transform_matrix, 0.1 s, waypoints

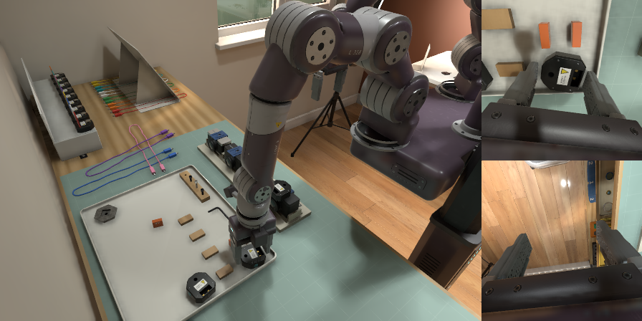R 347 44 221, 0 0 -100, 0 100 0, 94. L 100 524 33, 0 -1 -100, -20 -98 1, 66. Base. Camera -246 797 657, 65 -45 -62, -57 -82 0
right matrix: -1.000 0.000 -0.002 0.347 0.000 1.000 -0.002 0.044 0.002 -0.002 -1.000 0.221; gripper: 0.094
left matrix: 0.980 -0.200 0.002 0.100 -0.200 -0.980 -0.008 0.524 0.003 0.007 -1.000 0.033; gripper: 0.066
base: 0.000 0.000 0.000

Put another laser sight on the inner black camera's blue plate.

right matrix: -1.000 0.000 -0.001 0.348 0.000 1.000 -0.001 0.044 0.001 -0.001 -1.000 0.220
left matrix: 0.980 -0.200 -0.001 0.100 -0.200 -0.980 0.006 0.524 -0.002 -0.005 -1.000 0.021
